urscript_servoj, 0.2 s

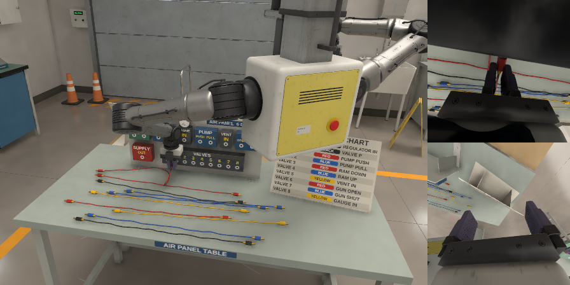R joints 8 114 8 127 119 -88 37, 326 -402 525, 0 0 -100, 0 -100 0, 94. L joints 68 44 -104 91 70 -59 20, 506 255 82, 5 -4 -100, -57 -82 0, 13. Torso joints 524. Base. Camera -764 652 828, 82 -39 -43, -42 -91 3
servoj([0.1418, 1.9932, 0.1438, 2.2159, 2.0786, -1.5425, 0.6392]) # right
rq_move(0) # right
servoj([1.1848, 0.7696, -1.8110, 1.5964, 1.2196, -1.0219, 0.3529]) # left
rq_move(220) # left
set_torso([0.524])
set_base([0.000, 0.000, 0.0000])

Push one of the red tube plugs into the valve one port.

rq_move(255) # left
set_base([0.000, 0.000, 0.0001])
